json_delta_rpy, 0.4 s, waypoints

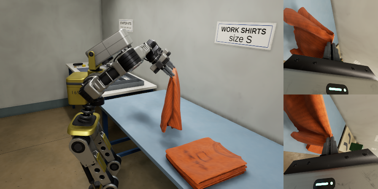R 486 -78 428, 74 -13 -66, 65 -11 76, 3. L 523 133 428, 74 -13 -66, 65 -12 75, 4. Base. Camera 293 -1222 724, 2 94 -34, 100 -1 2

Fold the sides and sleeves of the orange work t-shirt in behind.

{"right": {"position": {"x": 19.1, "y": -16.1, "z": 3.2}, "rotation": {"roll": -0.6, "pitch": -4.9, "yaw": 5.4}, "grip": 0.00}, "left": {"position": {"x": -2.2, "y": -13.5, "z": 3.0}, "rotation": {"roll": -1.1, "pitch": -4.9, "yaw": 5.9}, "grip": 0.00}}
